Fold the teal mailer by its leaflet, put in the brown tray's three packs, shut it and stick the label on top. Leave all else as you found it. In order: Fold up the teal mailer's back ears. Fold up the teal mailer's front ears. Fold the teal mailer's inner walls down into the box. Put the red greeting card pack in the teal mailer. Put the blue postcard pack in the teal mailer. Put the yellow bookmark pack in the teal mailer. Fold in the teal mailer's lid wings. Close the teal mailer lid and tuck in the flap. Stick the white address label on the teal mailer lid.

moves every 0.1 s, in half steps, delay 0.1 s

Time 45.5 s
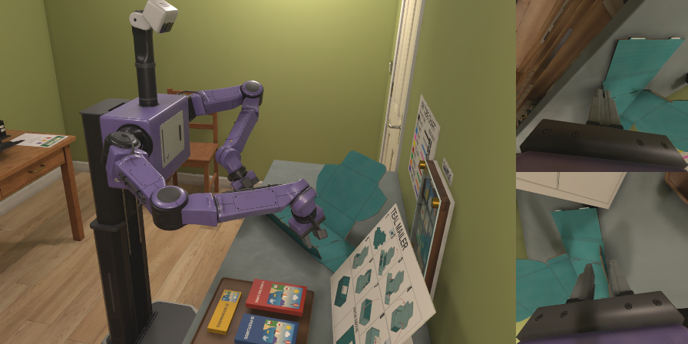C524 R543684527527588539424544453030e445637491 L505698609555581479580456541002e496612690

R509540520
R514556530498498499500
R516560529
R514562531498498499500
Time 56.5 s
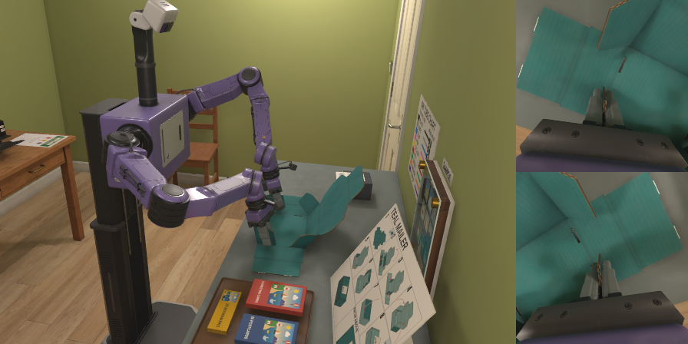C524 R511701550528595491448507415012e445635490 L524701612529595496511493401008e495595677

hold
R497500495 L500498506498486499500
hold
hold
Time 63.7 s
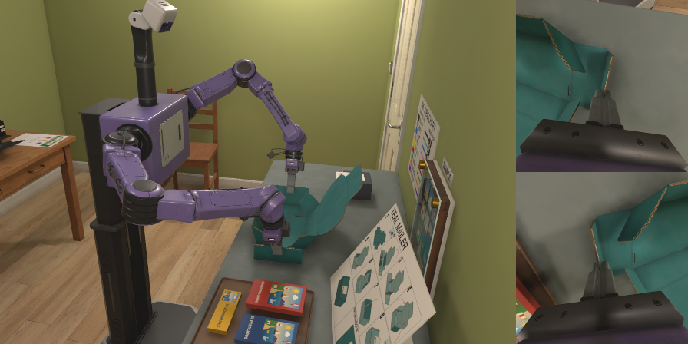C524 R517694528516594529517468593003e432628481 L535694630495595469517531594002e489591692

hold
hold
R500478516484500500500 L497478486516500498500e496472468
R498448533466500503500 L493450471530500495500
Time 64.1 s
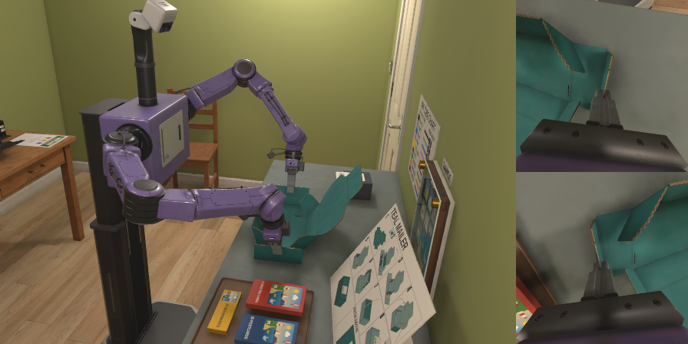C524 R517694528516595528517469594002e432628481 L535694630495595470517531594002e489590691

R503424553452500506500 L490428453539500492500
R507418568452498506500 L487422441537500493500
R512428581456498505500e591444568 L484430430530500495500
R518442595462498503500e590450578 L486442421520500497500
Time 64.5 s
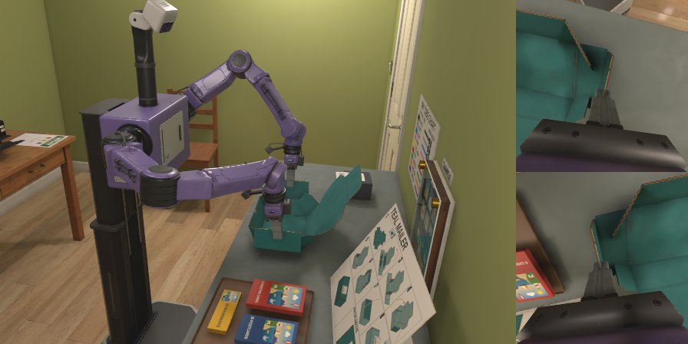C524 R517683535511599500519498598002e441620486 L533683624499600494518506598002e486579677

R520460604468498504500e589458591 L486458413
R522476604474498502500e580462595 L488472412
R516492579484498500500e555476573 L491488432496500501500
R511504545e525494535
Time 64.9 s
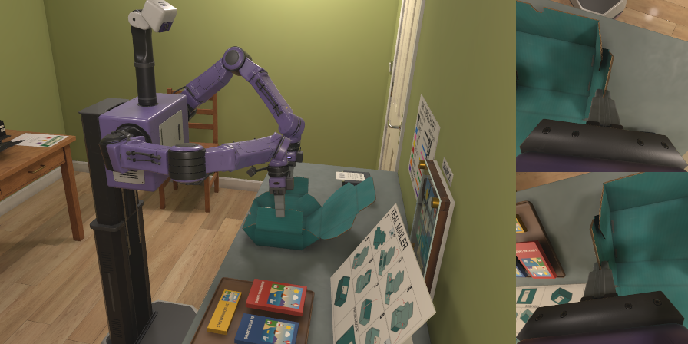C524 R520674551507597479518520596002e456611501 L531675612500600502518498598002e483574663

hold
hold
R502510501 L502510493
hold
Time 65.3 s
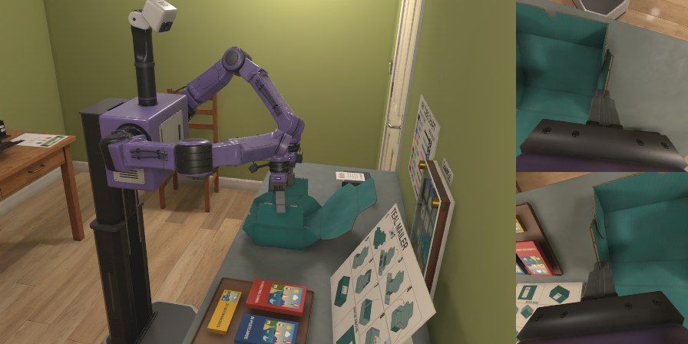C524 R520674554507597477518522596002e460609506 L530674609500600501519499598002e483574660

L506512507492498502500
R502512501 L509518529480498503500
L513526552467498506500
L517534568457498509500
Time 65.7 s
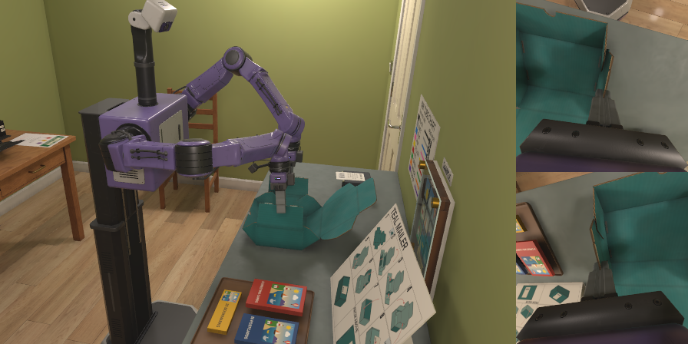C524 R520674554507597477518521596002e460609506 L531674612499600494519506598002e484575667

L519544574451498510500
L518550570447498511500
L514548556451498510500
L508536533
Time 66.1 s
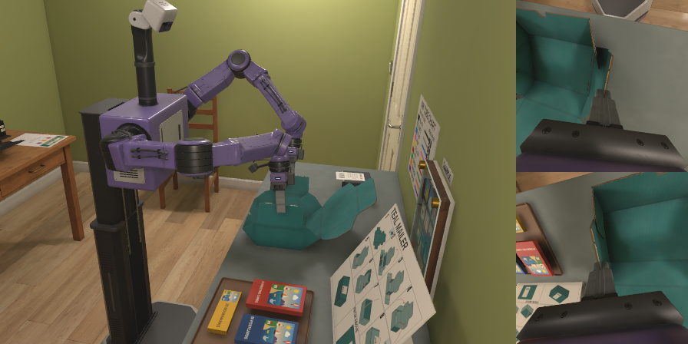C524 R521674555507597476518522596002e460609506 L533679623495595470518530594002e485580685

L505520513483498504538
hold
L501506498
R502512500501498498500 Le500508508
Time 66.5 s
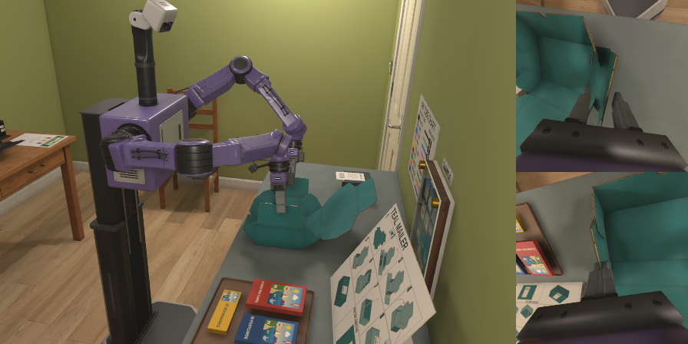C524 R520674554507597477518522596002e460609506 L534683626493591460517540590040e485588696

hold
hold
hold
hold
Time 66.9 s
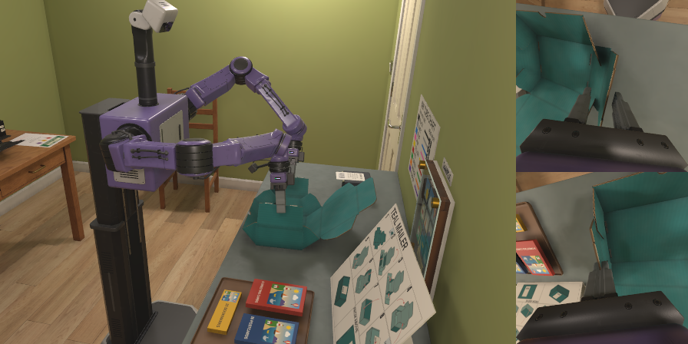C524 R520674555507597476518522596002e460609507 L534683626493591460517541590040e485589697

hold
hold
L504502499
hold
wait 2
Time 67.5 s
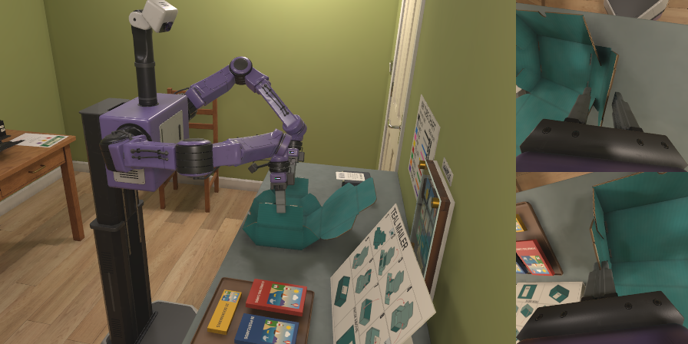C524 R520674554507597476518522596002e460609507 L534683626493591460517541590040e485589697

L506462515500502500500
L511428526500510498505
L518420514499536490500
L521442493499564482500
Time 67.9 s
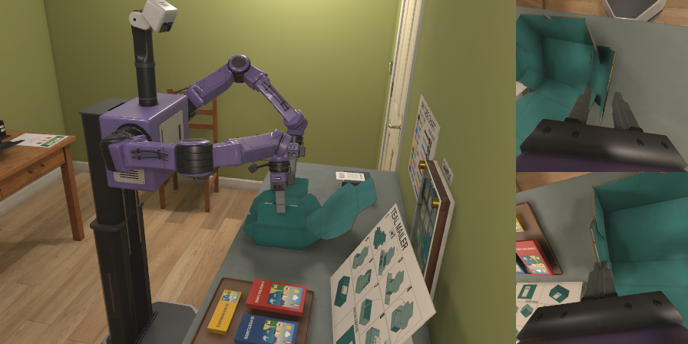C524 R520674554507597476518522596002e460609507 L535676629493591460520541589045e484587699

L527466466498590474500
L528482454498604469500
L528490449498610468500e540536455
L527498452498612468540e540538453
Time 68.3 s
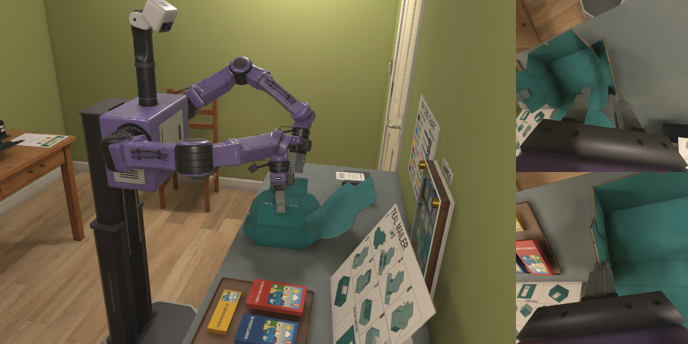C524 R520674555507597476517522596002e460609507 L538670624487593464565535567045e486589696

L523520461496612468540e537544458
L518544473496610468519e534548465
L514564482497602470500e528550472
L511572487498590474500e525550475
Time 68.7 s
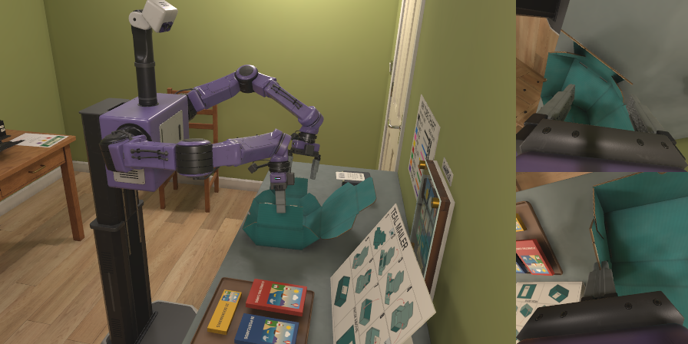C524 R520674554507597476517522596002e460609506 L542673618484595472597521514094e492596689

L508574492498562484500
L502568493498538492500
L482544492499528496500
L458518488498530499500
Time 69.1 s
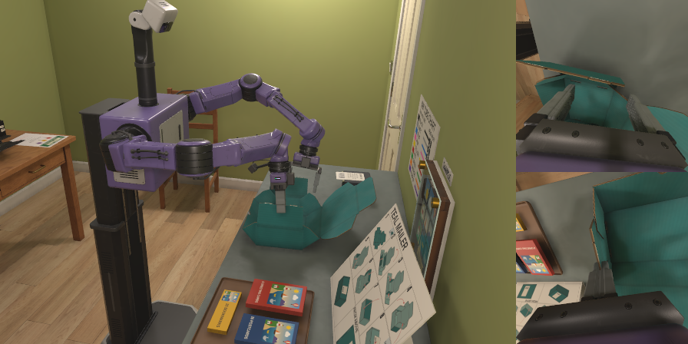C524 R520674554507597476517522596002e460609506 L542685616483596477597512479094e496603685

L439502487499538504500
L426506486501544514500
L427516488505550530500
L431524489508554539500
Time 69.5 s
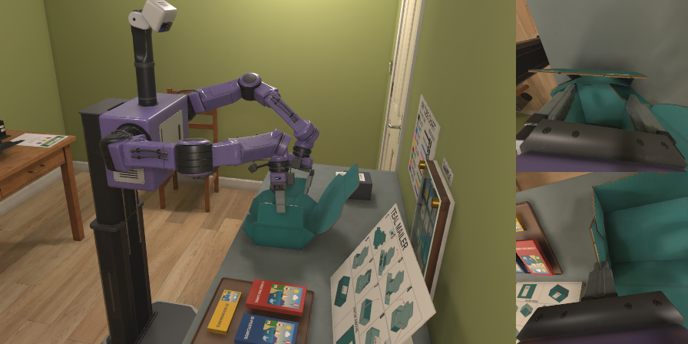C524 R520674555507597476517522596002e460609507 L533684615478595480591512459093e495603686

L451532494504542526500
L474534496499526502500e504520501
L492532502493510481500
L499524502489502474500
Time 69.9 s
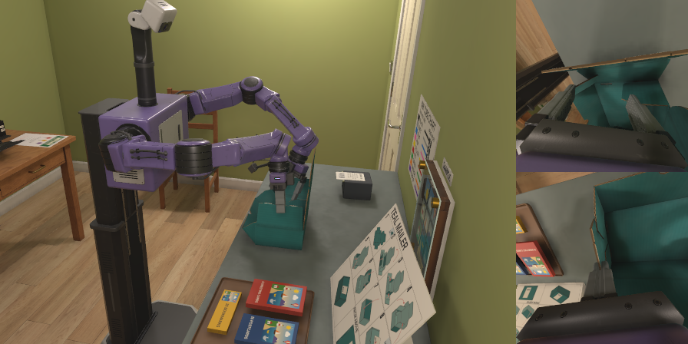C524 R520674554507597476519522596002e460609507 L525687614466593487578520441093e497606682

L505514497494494485500
L509510487502486500488
L511508477507480513500
L512510472508474516485
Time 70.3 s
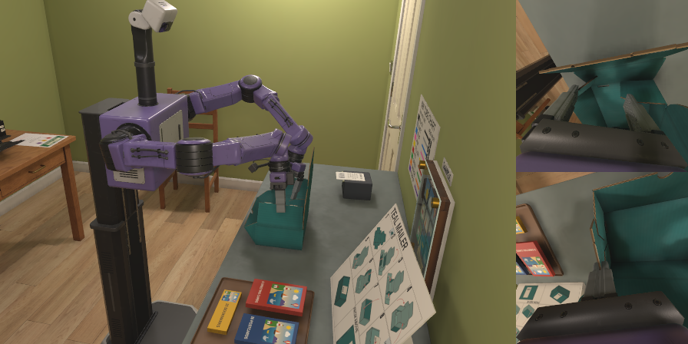C524 R520674555507597476519522596002e460609507 L526687614473595484580513442081e496605687

L515514471507468513500
L517516471506462507483
L522522472502452493500
L520522472499444480487
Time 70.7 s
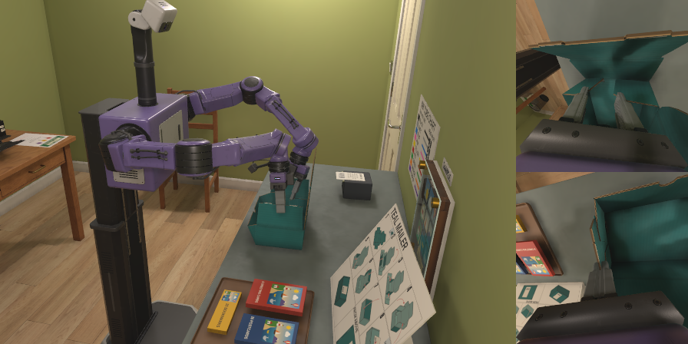C524 R520674555507597476519522596002e460609507 L528687610470594483587521456048e497606681

L523526476495442462500e484464527
L519524479490448453492e482456525
L513528486492472469500
L505526495496498491485
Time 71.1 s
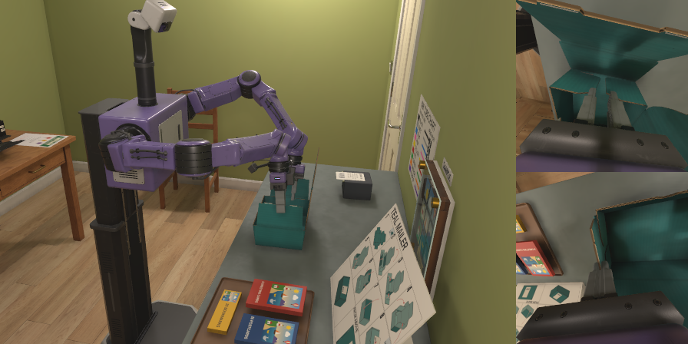C524 R520674554507597477519522596002e460609507 L531689606495597475599500484024e495600683

L504526499499510504500
hold
hold
hold
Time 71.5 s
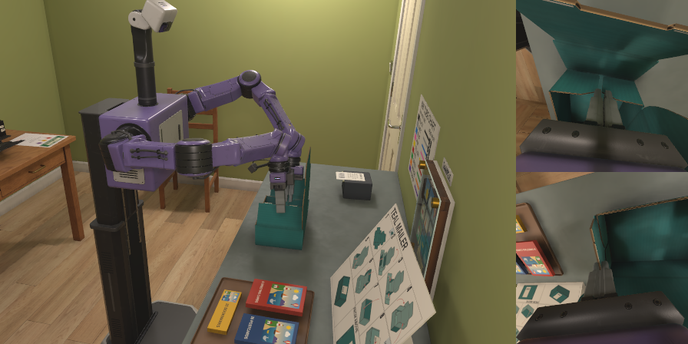C524 R520674555507597476519522596002e460609507 L531690605496596474598499481006e495600684

hold
R495514470527498493500
R485516442551500489500
R477520417570500484500e373566363
R473528408575502485500e354576372
